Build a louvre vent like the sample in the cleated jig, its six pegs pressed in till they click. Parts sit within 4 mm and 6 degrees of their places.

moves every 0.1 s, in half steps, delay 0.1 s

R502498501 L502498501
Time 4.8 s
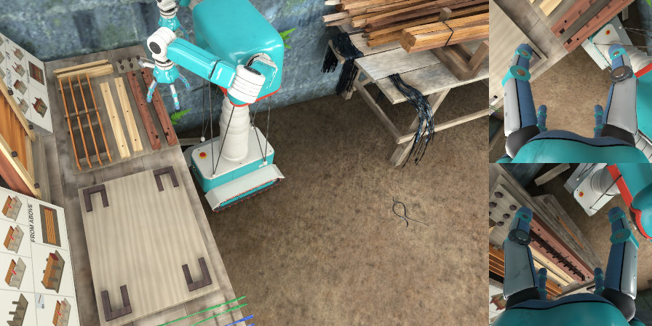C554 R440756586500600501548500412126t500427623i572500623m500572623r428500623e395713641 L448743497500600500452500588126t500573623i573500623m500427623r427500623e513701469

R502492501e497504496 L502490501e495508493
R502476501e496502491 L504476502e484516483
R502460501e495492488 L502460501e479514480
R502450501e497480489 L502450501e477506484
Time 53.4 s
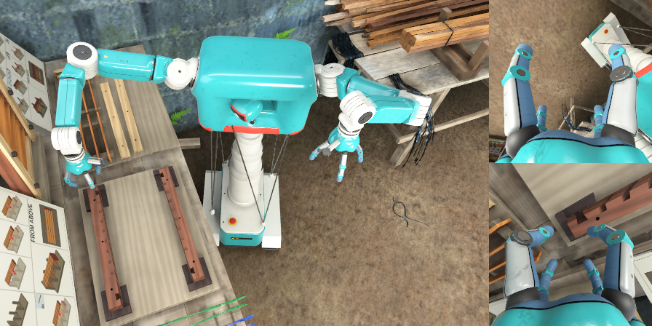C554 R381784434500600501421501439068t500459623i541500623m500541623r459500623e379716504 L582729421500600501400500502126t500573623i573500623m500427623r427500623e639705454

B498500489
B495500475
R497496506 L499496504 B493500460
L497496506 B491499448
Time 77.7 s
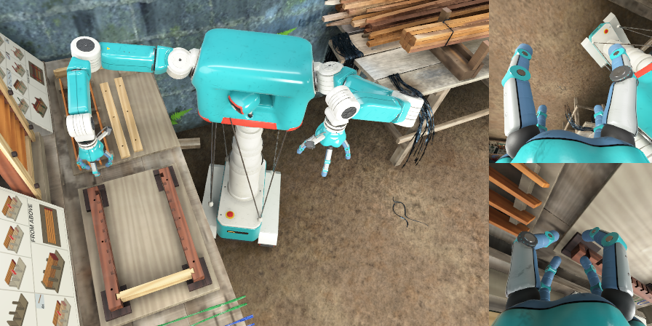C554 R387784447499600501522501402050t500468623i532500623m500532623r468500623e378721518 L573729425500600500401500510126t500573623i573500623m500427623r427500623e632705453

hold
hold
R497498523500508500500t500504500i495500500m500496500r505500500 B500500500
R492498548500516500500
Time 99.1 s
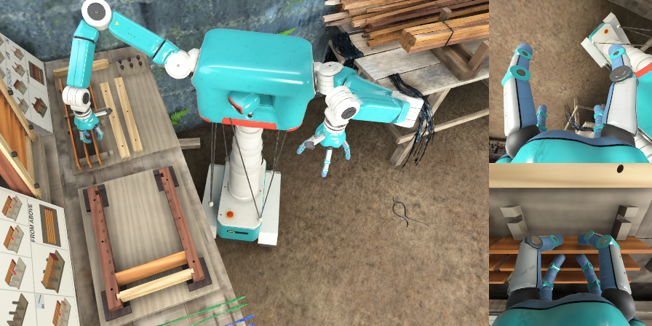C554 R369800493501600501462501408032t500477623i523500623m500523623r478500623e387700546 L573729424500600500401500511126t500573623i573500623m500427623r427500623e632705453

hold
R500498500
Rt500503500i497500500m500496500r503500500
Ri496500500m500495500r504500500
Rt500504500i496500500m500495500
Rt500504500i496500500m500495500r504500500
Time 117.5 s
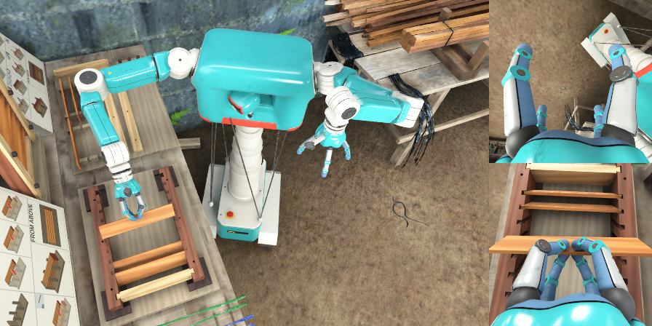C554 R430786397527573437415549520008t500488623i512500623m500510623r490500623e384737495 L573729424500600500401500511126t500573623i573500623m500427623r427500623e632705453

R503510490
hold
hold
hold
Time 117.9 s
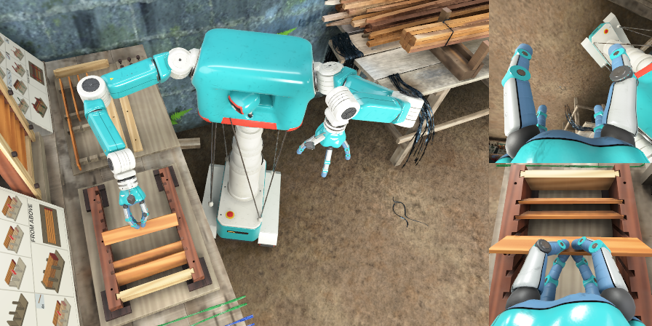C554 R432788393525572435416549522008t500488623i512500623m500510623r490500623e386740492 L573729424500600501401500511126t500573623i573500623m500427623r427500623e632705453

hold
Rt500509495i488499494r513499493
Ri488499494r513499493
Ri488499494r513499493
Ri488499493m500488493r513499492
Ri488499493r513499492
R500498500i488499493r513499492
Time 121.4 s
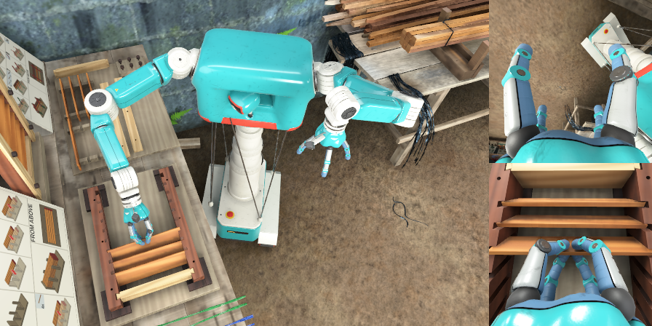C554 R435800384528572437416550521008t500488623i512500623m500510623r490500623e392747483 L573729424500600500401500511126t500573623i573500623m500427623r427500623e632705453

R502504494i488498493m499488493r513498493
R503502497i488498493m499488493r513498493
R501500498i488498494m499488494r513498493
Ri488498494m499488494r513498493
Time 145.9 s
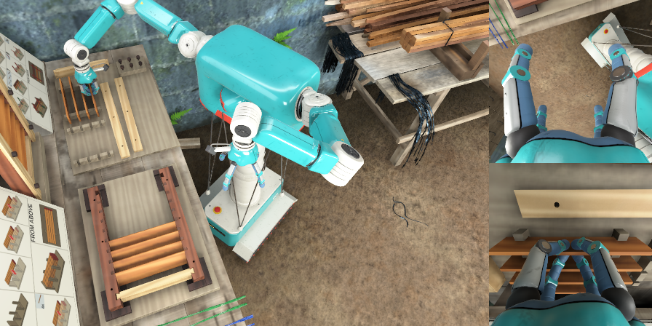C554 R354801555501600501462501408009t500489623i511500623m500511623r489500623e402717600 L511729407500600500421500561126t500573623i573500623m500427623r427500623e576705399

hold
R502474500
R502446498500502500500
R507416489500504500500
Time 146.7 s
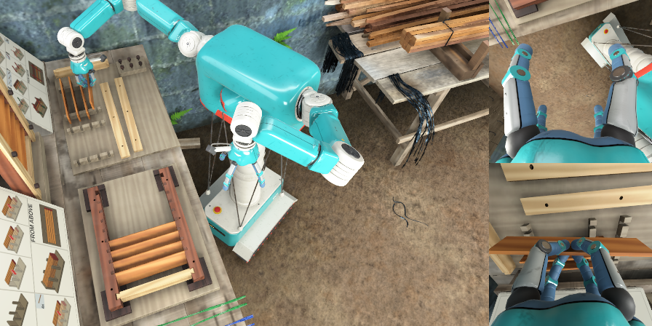C554 R359782546505600502452504413009t500489623i511500623m500511622r489500623e403713600 L511729407500600500421500561126t500573623i573500623m500427623r427500623e576705399

R554498390502536482500e457550442
R554500390502538482500
R554500390500538482500
R554502392498536482500
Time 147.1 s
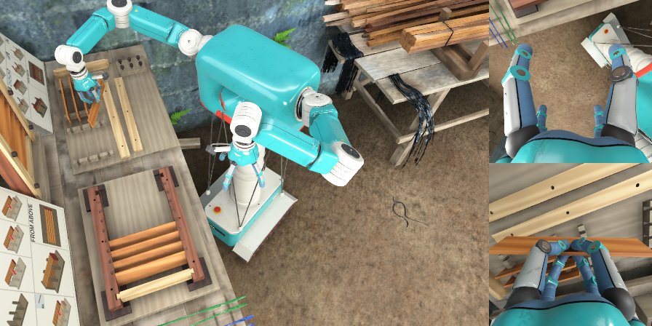C554 R371781522519598501431514429009t500489623i511500623m500511622r489500623e394724588 L511729407500600500421500561126t500573623i573500623m500427623r427500623e576705399

R554500392498536484500
R556500390496536483500
R556502390496536483500
R554502392494538483500
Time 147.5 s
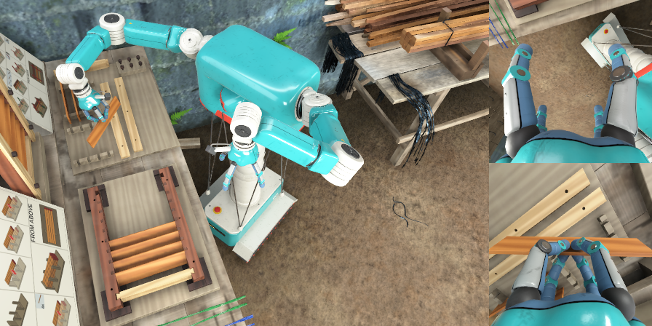C554 R383782498530595493417523449009t500489623i511500623m500511622r489500623e388733573 L511729407500600500421500561126t500573623i573500623m500427623r427500623e576705399

R554500392492538483500e494520433
R556500392492538485500
R556500392492536485500
R556502394490536487500
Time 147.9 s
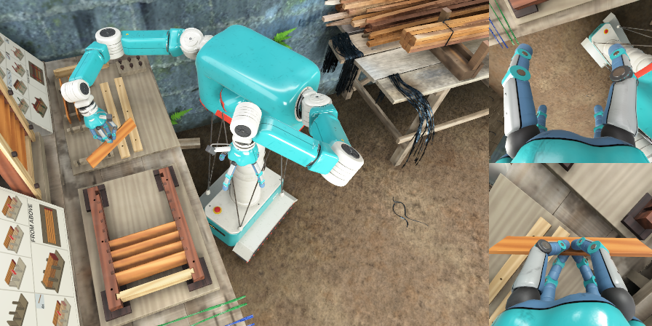C554 R395783474537590479409531472009t500489623i511500623m500511622r489500623e387738558 L511729407500600500421500561126t500573623i573500623m500427623r427500623e576705399

R556502394488538486500
R556502392488538486500
R556500392487536488500
R556500392485536490500
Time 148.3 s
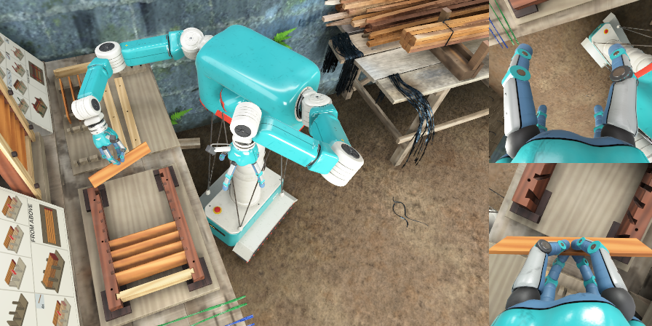C554 R406784450538584462408539494009t500489623i511500623m500511622r489500623e389744544 L511729407500600500421500561126t500573623i573500623m500427623r427500623e576705399

R556500392485538490500t500508495m500489494r514499492
R558500392485538492500e524510435
R556502396485536492500
R546506411487530494500
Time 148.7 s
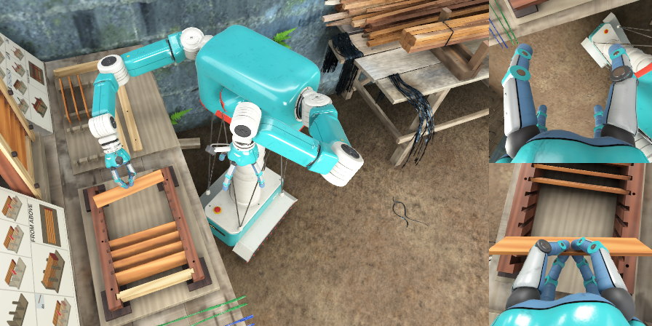C554 R418784426531577444412546515009t500489622i511500623m500511622r489500623e393748529 L511729407500600500421500561126t500573623i573500623m500427623r427500623e576705399

R537512428488522496500
R524514453494512499500
R511516473498504500500
R504510488
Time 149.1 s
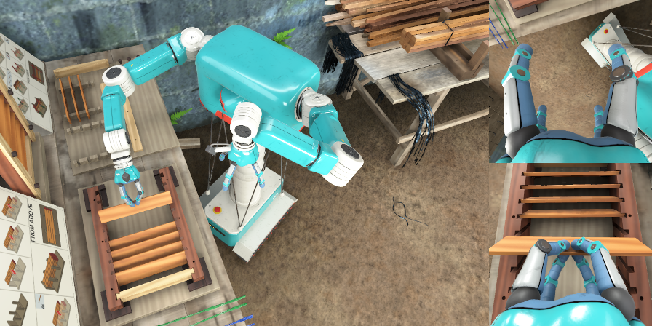C554 R425787412525573436416549523009t500489622i511500623m500511622r489500623e400750518 L511729407500600500421500561126t500573623i573500623m500427623r427500623e576705399

hold
hold
hold
hold
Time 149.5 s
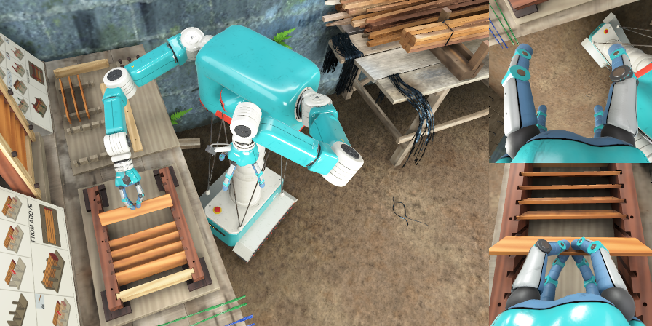C554 R425789411525573436416549523009t500489622i511500623m500511622r489500623e401751516 L511729407500600500421500561126t500573623i573500623m500427623r427500623e576705399

hold
hold
R502498500498500502500
R502500498496498501500
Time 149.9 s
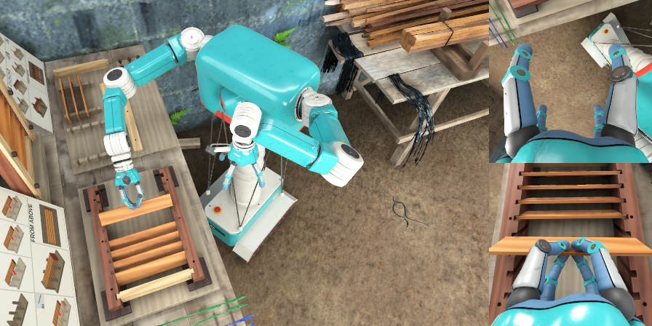C554 R425789411525572436416549523009t500489622i511500623m500511622r489500623e401751516 L511729407500600500421500561126t500573623i573500623m500427623r427500623e576705399

R502504496
R503504494498498502500
R505504495
R505504495
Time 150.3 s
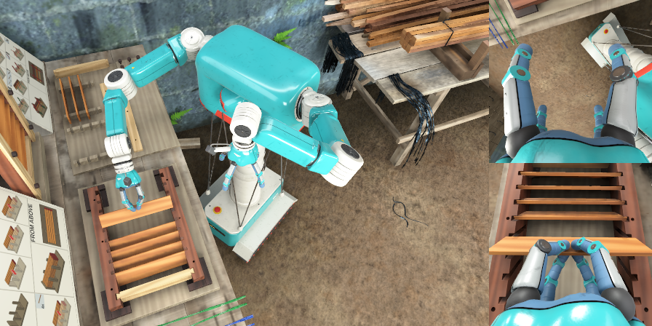C554 R426790409525571435415549521009t500489622i511500623m500511622r489500623e401752516 L511729407500600500421500561126t500573623i573500623m500427623r427500623e576705399

R505506495
R502506496
R502504500
R502502500
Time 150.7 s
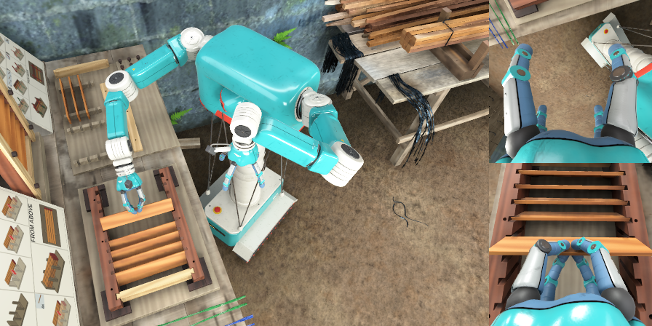C554 R426792408525572435415549521009t500489622i511500623m500511622r489500623e402753515 L511729407500600500421500561126t500573623i573500623m500427623r427500623e576705399

R502502498
R502504496
R503504494
R505506495i486499493m500490495r513499493
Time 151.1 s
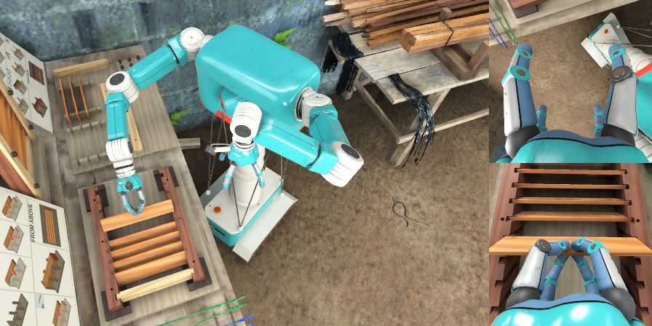C554 R427793407525571435415549521009t500489622i510500623m500511622r489500623e403754514 L511729407500600500421500561126t500573623i573500623m500427623r427500623e576705399

R505506495i486499493r513499493
R503506494i486499493r513499493
R503504494i486499493r513499493
R505506495i486499492r513499493
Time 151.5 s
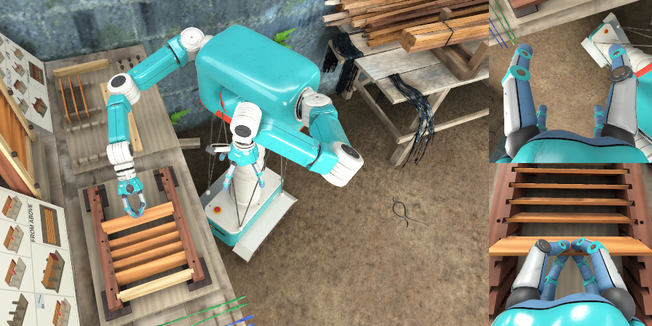C554 R427795406525571435415549521009t500489622i511500623m500511623r489500623e404755513 L511729407500600500421500561126t500573623i573500623m500427623r427500623e576705399

R505506493i486499492r513499493
R503506494i486499492r513499493
R503506494i486499493r513499493
R505506495i486499492r513499493
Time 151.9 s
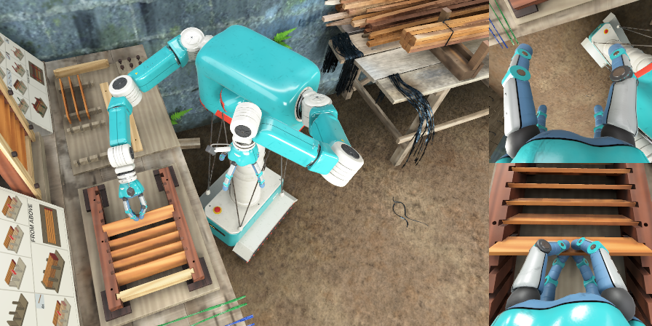C554 R428797404525571435415549521009t500489622i510500623m500511623r489500623e406756511 L511729407500600500421500561126t500573623i573500623m500427623r427500623e576705399

R505506495i486499492r513499493
R503506494i486499492r513499493
R503506494i486499492r513499493
R503506494i486499492r513499493
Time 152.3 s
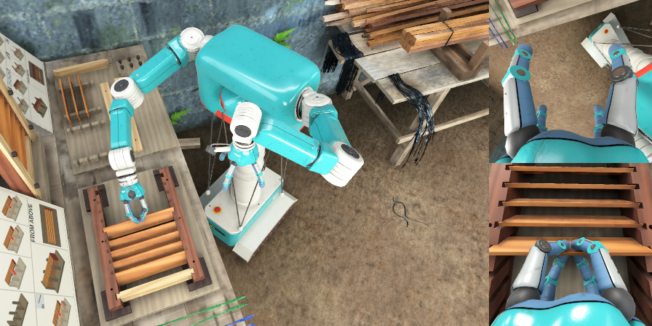C554 R429798402525571435415549521009t500489622i510500623m500511623r489500623e408757509 L511729407500600500421500561126t500573623i573500623m500427623r427500623e576705399

R505506495i486499492r513499493
R505506495i486499492r513499493
R503506494i486499492r513499493
R502504496i486499492r513499493
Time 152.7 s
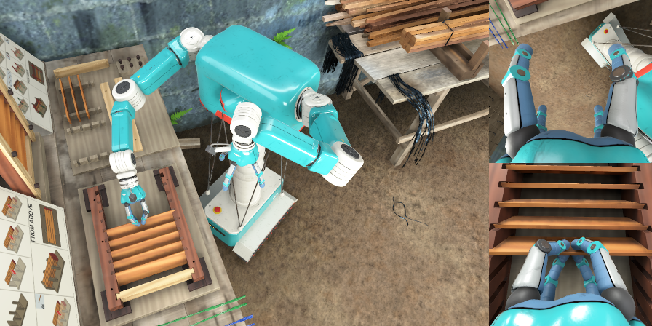C554 R429800401525571435415549521009t500489622i510500623m500511623r489500623e409757508 L511729407500600500421500561126t500573623i573500623m500427623r427500623e576705399

R502502498i486499492r513499493
Ri486499492r513499493
Ri486499492r513499493
Ri486499492r513499493
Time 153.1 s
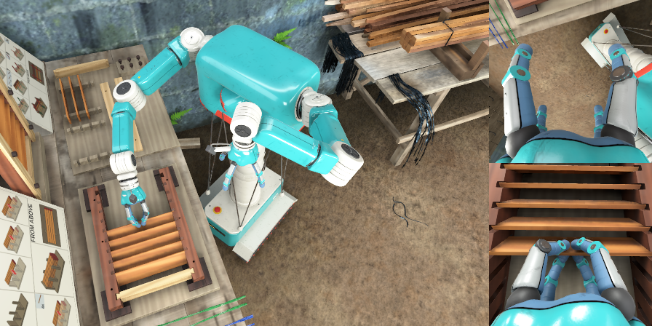C554 R429801400525571435415549521009t500489622i510500623m500511623r489500623e410758507 L511729407500600500421500561126t500573623i573500623m500427623r427500623e576705399

Ri486499492r513499493
R500496500i486499492r513499493
Ri486499492r513499493
Ri486499492r513499493
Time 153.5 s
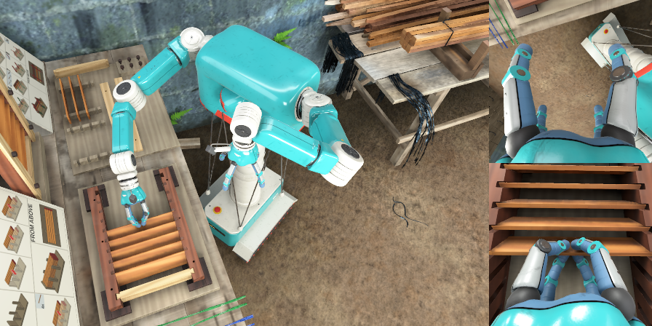C554 R429801400525572435415549521009t500489622i510500623m500511623r489500623e410758507 L511729407500600500421500561126t500573623i573500623m500427623r427500623e576705399

R502498502i486498492r513499493
Rt500505498i491499496m500493497r508499496
Rt500501499i498500499m500499499r501500499
Rt500499500i501500500m500501500r499500500
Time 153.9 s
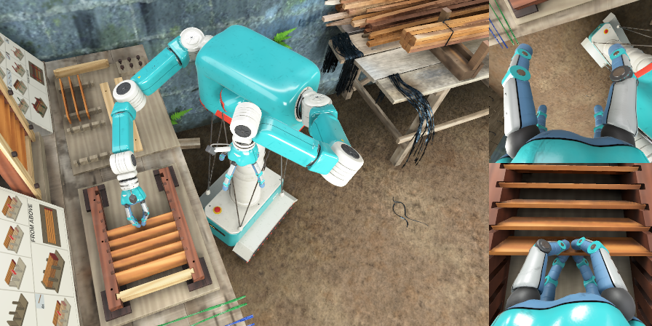C554 R429801400525571435415549521009t500489622i511500624m500512623r489500623e410758507 L511729407500600500421500561126t500573623i573500623m500427623r427500623e576705399

Rt500498500i502500500m500502500r498500500
Rt500497500i503500500m500503500r497500500
Rt500494500i508500500m500506500r493500500
Rt500489500i512500499m500510500r490500500
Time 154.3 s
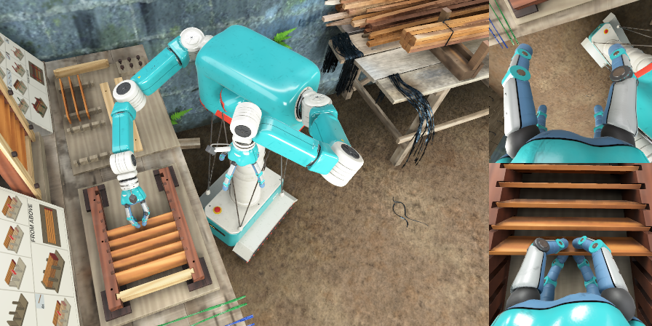C554 R429801400525571435415549521015t500486623i514500624m500514623r486500623e410758507 L511729407500600500421500561126t500573623i573500623m500427623r427500623e576705399

R500496500t500491500i510500499m500507500r492500500
Rt500496500i505500499
Ri501500500
R499490506
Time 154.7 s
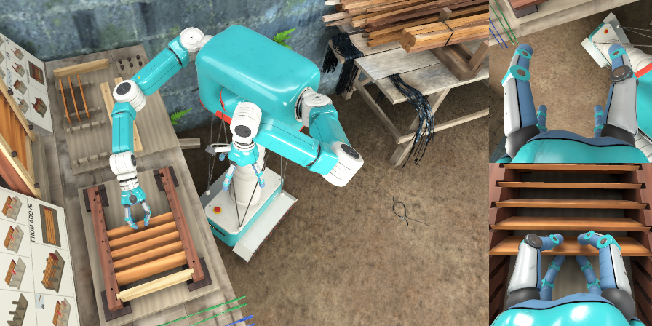C554 R429801400525572435415549521032t500477623i523500623m500522623r478500623e410758507 L511729407500600500421500561126t500573623i573500623m500427623r427500623e576705399

R494476519
R487458537
R481434554
R471426569502494500500
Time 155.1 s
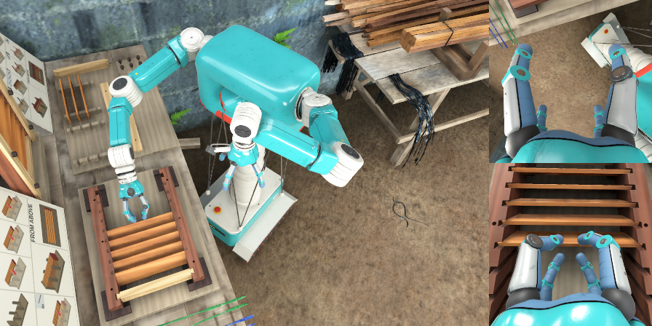C554 R427795406525571435415549521032t500477623i523500623m500522623r477500623e406756511 L511729407500600500421500561126t500573623i573500623m500427623r427500623e576705399

R459442585508484503500
R449466596511474505500
R443486602513468508500e463478568
R440494603515466508500
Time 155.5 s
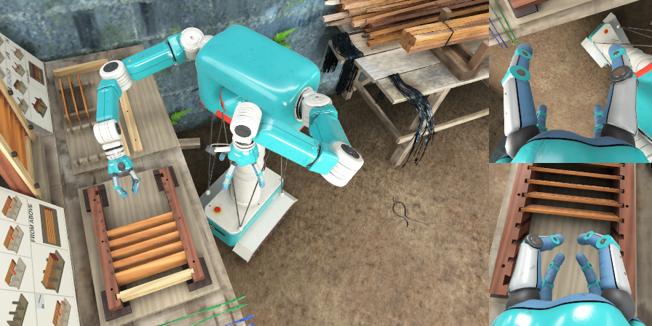C554 R418785424531576442412545512032t500477623i523500623m500522623r477500623e396750525 L511729407500600500421500561126t500573623i573500623m500427623r427500623e576705399

R440496603515466510500
R442498604513464510500
R443498602513464510500
R443500602513466512500
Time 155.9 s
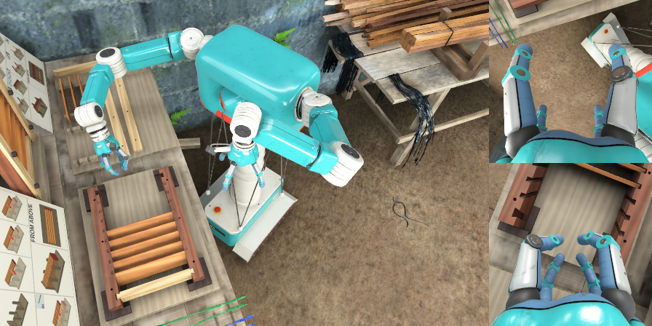C554 R405785446537583459408538493032t500477623i523500623m500522623r477500623e390747539 L511729407500600500421500561126t500573623i573500623m500427623r427500623e576705399

R440498603510466513500
R442498604510466513500
R443498600510466513500
R443498602508466515500e495472556
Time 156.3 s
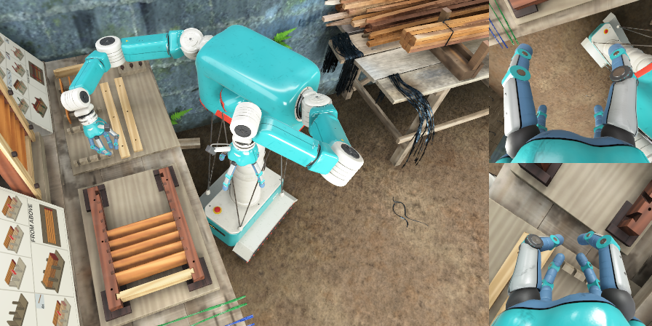C554 R393785469537589475409531473032t500477623i523500623m500522623r477500623e388743551 L511729407500600500421500561126t500573623i573500623m500427623r427500623e576705399

R442498604508466515500
R445496602506466515500
R443498602506466517500
R442500604506466517500
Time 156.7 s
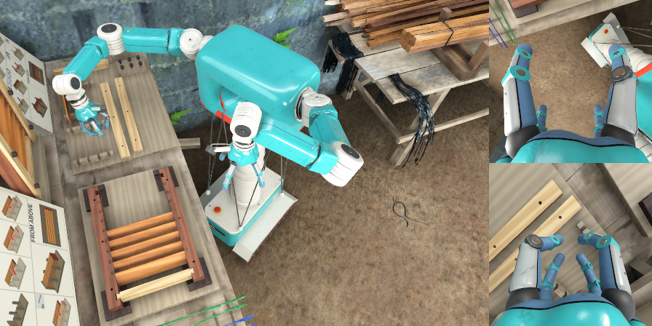C554 R380785491532594488415523452032t500477623i523500623m500522623r477500623e387738564 L511729407500600500421500561126t500573623i573500623m500427623r427500623e576705399

R442498604504466517500
R443498602502466516500
R445498602502466518500
R444498604502466518500
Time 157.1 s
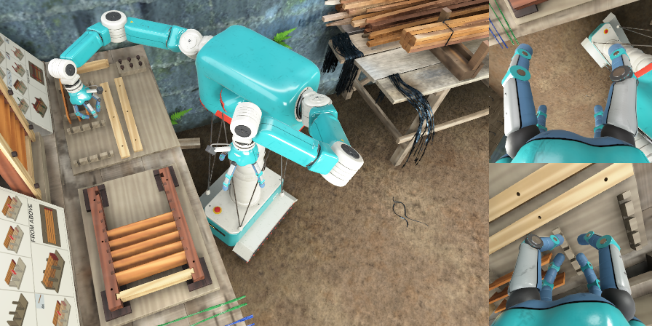C554 R367785513522598497428514432032t500477623i523500623m500522623r477500623e389733577 L511729407500600500421500561126t500573623i573500623m500427623r427500623e576705399

R442498606500466518500
R442498606498466516500
R443498602498466516500
R445500596496468516500
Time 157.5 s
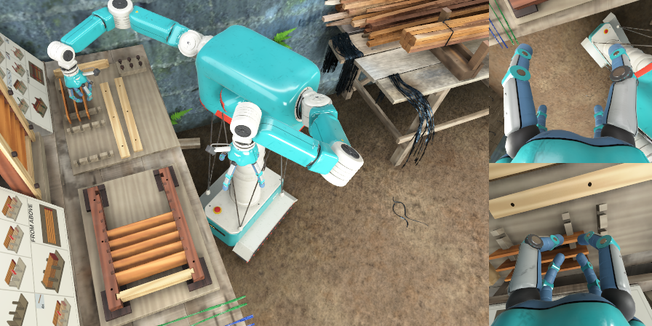C554 R354786535510600501446506416032t500477623i523500623m500522623r477500623e394726590 L511729407500600500421500561126t500573623i573500623m500427623r427500623e576705399

R455504583496472514500
R468510562498480512500
R484520532499490506500
R495520511500496502500
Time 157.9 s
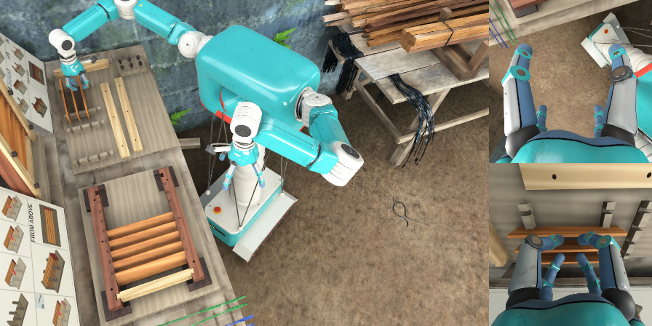C554 R346788551501600499461500408032t500477623i523500623m500522623r477500623e399720597 L511729407500600500421500561126t500573623i573500623m500427623r427500623e576705399

hold
R502502502
R502498500
hold
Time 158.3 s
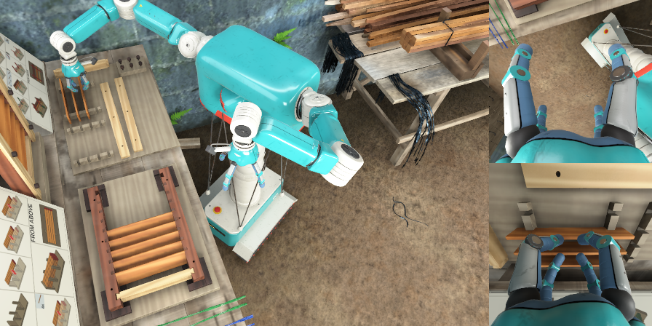C554 R345790551501600499462500407032t500477623i523500623m500522623r477500623e399721597 L511729407500600500421500561126t500573623i573500623m500427623r427500623e576705399

hold
hold
hold
R502512500502500500500
